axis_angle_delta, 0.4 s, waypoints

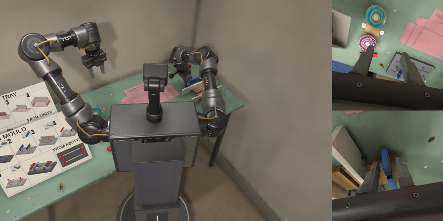R 664 -260 43, 15 -31 -94, 89 45 -1, 30. L 431 270 341, 0 0 -100, 59 -81 0, 50. Base. Camera -596 39 1197, 66 -9 -75, -9 -100 3

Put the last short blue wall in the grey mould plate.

right position: 0.0 0.0 -0.5; rotation: 0.74 -0.67 -0.06 0.6; gripper: 0.0
left position: 0.0 0.0 0.0
base: 0.0 0.0 0.0
